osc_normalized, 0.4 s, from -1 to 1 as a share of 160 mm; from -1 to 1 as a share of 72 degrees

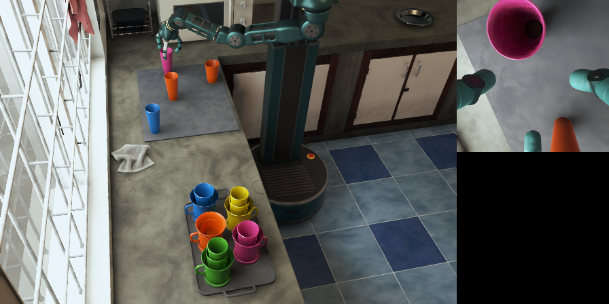R -225 -617 185, -13 -12 -98, 73 66 -17, 80, tips 0 -49 152, 42 24 153, -42 24 152. Base. Camera 1754 -720 1375, -71 15 -69, 20 98 1

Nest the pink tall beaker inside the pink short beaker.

[0.000, 0.000, 0.000, 0.000, 0.000, 0.000, -0.09, 0.000, 0.000, 0.000, 0.000, 0.000, 0.000, 0.000, 0.000, 0.000, -0.411, 0.001, -0.003]
